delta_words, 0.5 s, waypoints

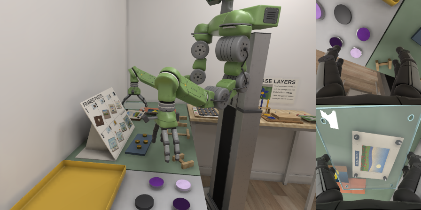R -163 386 1397, 1 100 0, -100 1 -1, 126, tips 18 -91 135, 18 92 135, -18 92 135, -18 -91 136. L 37 339 656, 0 100 0, -32 0 95, 126, tips 18 74 147, 18 -74 147, -18 -74 147, -18 74 147. Base. Camera 478, 1 26 97, 100 -4 0

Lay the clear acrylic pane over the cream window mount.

R left 19 down 38 away 41 cw 8t500505503i500490506m500492505r500513507 L right 0 B500500500
